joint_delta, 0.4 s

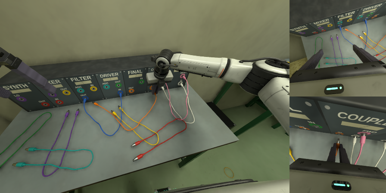R joints 89 29 -92 84 -104 76 -129, 596 -137 51, 29 2 -96, 10 -100 1, 13. L joints 102 68 -67 113 96 -107 46, 431 331 260, 29 0 -96, 0 -100 0, 128. Torso joints 358. Base. Head -8 45. Camera 151 -11 469, 70 -9 -71, -13 -99 0

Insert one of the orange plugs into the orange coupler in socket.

R498462508410519493446487 B500500500
